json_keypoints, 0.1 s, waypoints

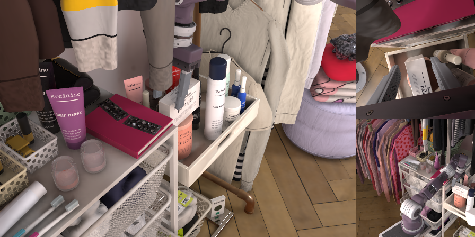R 663 211 218, -1 21 -98, 98 19 3, 56. Camera 82 695 798, 57 -50 -65, -66 -75 0
{"arm": {"points": [664.3, 185.8, 335.6, 625.2, 203.9, 217.3, 700.1, 218.8, 219.4]}}

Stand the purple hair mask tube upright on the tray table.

{"arm": {"points": [653.5, 185.9, 353.1, 613.7, 203.3, 234.9, 688.6, 218.3, 236.6]}}
